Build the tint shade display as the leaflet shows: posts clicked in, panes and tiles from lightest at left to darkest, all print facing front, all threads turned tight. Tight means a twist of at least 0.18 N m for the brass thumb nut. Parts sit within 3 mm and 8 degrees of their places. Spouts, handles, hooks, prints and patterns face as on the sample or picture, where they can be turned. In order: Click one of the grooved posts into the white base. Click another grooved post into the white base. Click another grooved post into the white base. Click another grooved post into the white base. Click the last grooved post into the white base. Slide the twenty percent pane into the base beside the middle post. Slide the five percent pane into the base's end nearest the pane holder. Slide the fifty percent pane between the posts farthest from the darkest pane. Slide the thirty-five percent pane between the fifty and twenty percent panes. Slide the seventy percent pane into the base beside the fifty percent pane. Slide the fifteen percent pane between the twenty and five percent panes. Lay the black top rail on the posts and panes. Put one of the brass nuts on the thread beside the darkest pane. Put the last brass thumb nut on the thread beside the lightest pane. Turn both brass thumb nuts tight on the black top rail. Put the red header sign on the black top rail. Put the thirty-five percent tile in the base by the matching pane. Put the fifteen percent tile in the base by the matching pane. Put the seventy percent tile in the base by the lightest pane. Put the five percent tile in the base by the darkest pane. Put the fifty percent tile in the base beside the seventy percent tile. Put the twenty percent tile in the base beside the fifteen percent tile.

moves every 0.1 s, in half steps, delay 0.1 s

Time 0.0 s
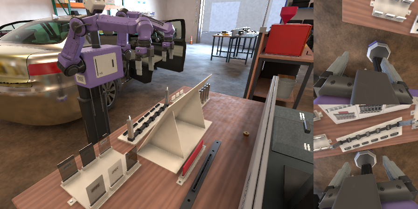C526 R482561476500600500445500417094e400504494 L519569589500600500444500417094e437492594

hold
R500494500 L500494500
R500480500e500482500 L500480500e500482500
R500462500e500464500 L500462500e500464500
R500446500e500448500 L500446500e500448500
R498442500e500444500 L498442500e500444500
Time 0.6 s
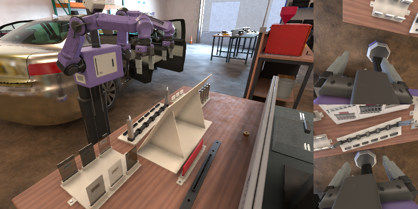C526 R482557476500600500445500417094e400499494 L519565589500600500444500417094e437488594

R498448500e500444500 L498448500e500444500
R500466500e500458500 L500464500e500458498
L500484500
hold
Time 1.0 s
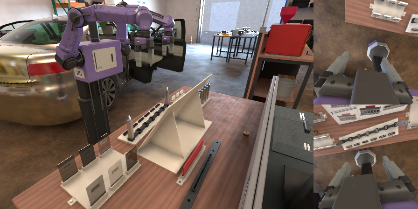C526 R482549476500600500444500417094e400493494 L519557589500600500444500417094e437481594

hold
R500498500
hold
hold
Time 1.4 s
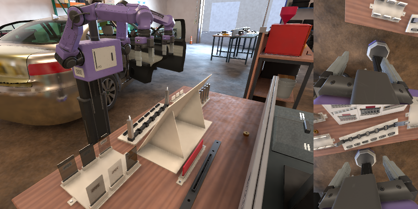C526 R482549476500600500445500417094e400492494 L519557589500600500445500417094e437480594

B500500499
B500500492
B500500480
R498500498 B500500464
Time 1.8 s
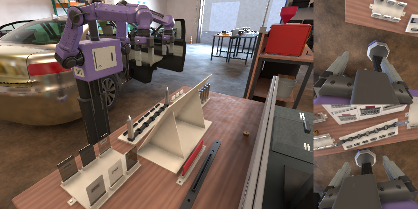C526 R482549475500600500444500417094e400492494 L519557589500600500444500417094e437480593

L499498496 B500500451
R495500495 L497498493 B500500440
B500500431
R496500499 B500500424
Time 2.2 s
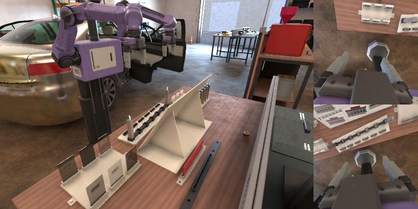C526 R469549463500600500434500425094e390492492 L520557571500600500434500425094e440480586

B500500421
B500500420
R498498500 L498498500 B500500421
B500500425
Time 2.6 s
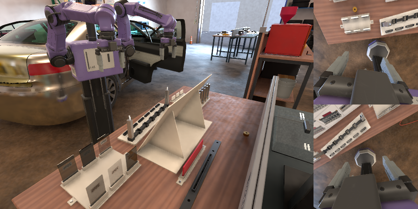C526 R438549445500600500418500443094e367492493 L514557536500600500418500443094e440480569

B500500433
B500500443
L502500502 B500500454
R503500503 B500500466
